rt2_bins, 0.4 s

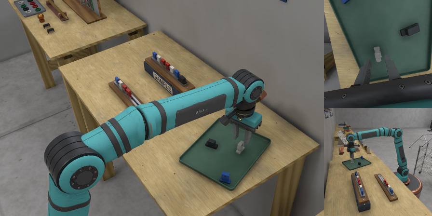R 774 -201 947, 0 0 -100, -1 100 0, 32. Base. Camera -1 -618 1827, 54 54 -64, 66 -75 -8

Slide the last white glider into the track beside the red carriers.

0 128 128 109 128 128 128 181 128 128 128
